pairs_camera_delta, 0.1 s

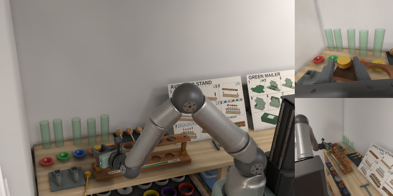R -202 212 1454, -63 -21 75, 77 -25 58, 40. Base. Camera 985, 3 -89 -45

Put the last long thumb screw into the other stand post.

position x=+2 y=-1 z=-4 | base forward=+0 left=+0 turn_left=+0.0
